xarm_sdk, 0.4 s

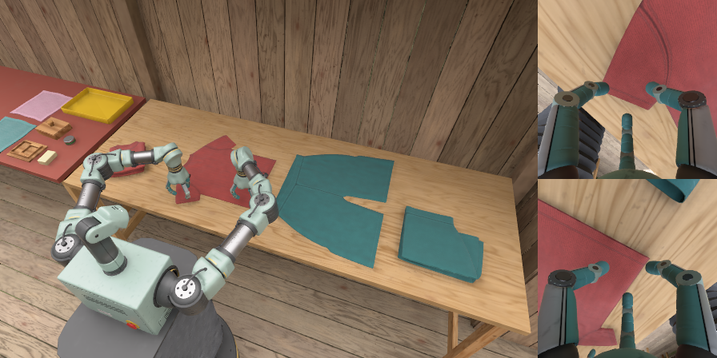R 610 -143 51, -1 0 -100, -100 5 1, 59, tips 0 -38 146, 32 19 147, -32 19 147. L 539 143 51, -1 0 -100, 100 -4 -1, 59, tips 0 38 147, 32 -19 147, -32 -19 147. Base. Camera -259 -606 1226, 63 25 -74, 34 -94 -3
right.set_servo_cartesian([610.5, -143.3, 50.9, 179.6, 0.1, -92.7])
right.set_gripper_position(354)
right.move_thumb(0.0, -37.7, 146.2)
right.move_index(32.3, 19.1, 146.5)
right.move_middle(-32.3, 19.1, 146.5)
left.set_servo_cartesian([539.1, 143.3, 50.9, -179.6, 0.1, 87.8])
left.set_gripper_position(355)
left.move_thumb(0.0, 38.0, 146.6)
left.move_index(32.2, -19.1, 146.9)
left.move_middle(-32.2, -19.1, 146.9)
base.move(0.0, 0.0, 0.0)

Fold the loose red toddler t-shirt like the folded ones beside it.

right.set_servo_cartesian([611.6, -143.0, 44.8, 179.9, 0.3, -90.9])
right.set_gripper_position(356)
right.move_thumb(0.0, -37.9, 146.3)
right.move_index(32.6, 19.3, 146.6)
right.move_middle(-32.6, 19.3, 146.6)
left.set_servo_cartesian([538.5, 143.9, 44.8, -180.0, -0.2, 89.3])
left.set_gripper_position(359)
left.move_index(32.5, -19.4, 147.0)
left.move_middle(-32.5, -19.4, 147.0)
